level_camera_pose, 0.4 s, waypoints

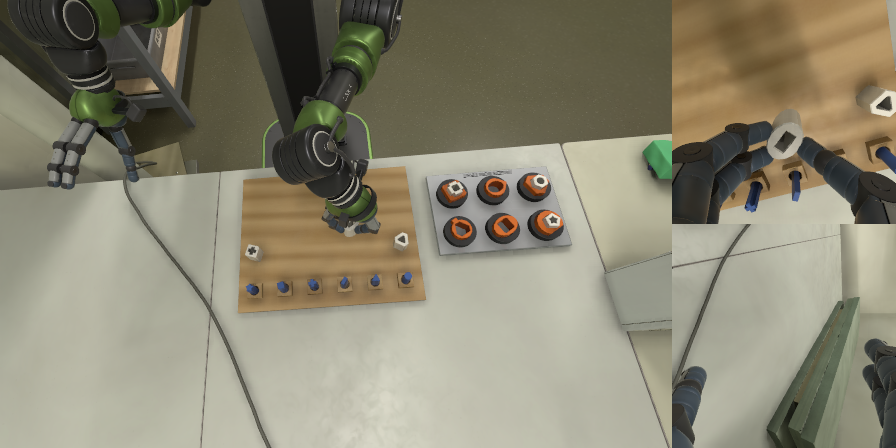R -436 487 282, -15 53 -84, -10 -85 -52, 126, tips 0 -75 146, 12 74 147, -12 74 147. L -7 631 234, -4 100 1, 93 4 -37, 18, tips 0 19 145, 12 -18 146, -12 -15 147. Base. Camera 742, -5 93 35, 100 6 0
R391622320485553416490415448126t500500500i500500500m500500500 L498658309496600501593504463018t500500500i500500500m500500500 B500500500

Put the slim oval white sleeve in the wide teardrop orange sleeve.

L537658321497600501590503457004t500488496i500510497m500510497
